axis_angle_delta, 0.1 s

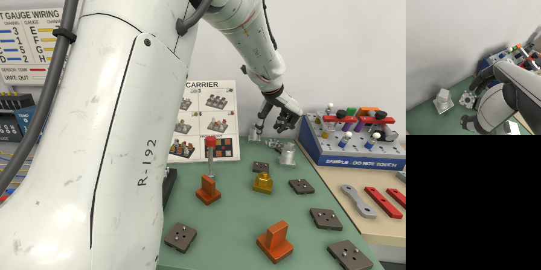R 736 -273 908, 28 16 -95, 48 -87 0, 66, tips 21 23 177, 34 110 178, 9 110 178, -14 58 94, -31 56 85. Base. Camera 18 -115 1180, 91 13 -40, 14 -99 -1

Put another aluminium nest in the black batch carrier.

position: 1.6 -1.6 0.8; rotation: -0.47 0.86 -0.19 10.3; gripper: 6.6; thumb: 0.0 0.0 0.0; index: 0.0 0.0 0.0; middle: 0.0 0.0 0.0; ring: 0.0 0.0 0.0; little: 0.0 0.0 0.0
base: 0.0 0.0 0.0
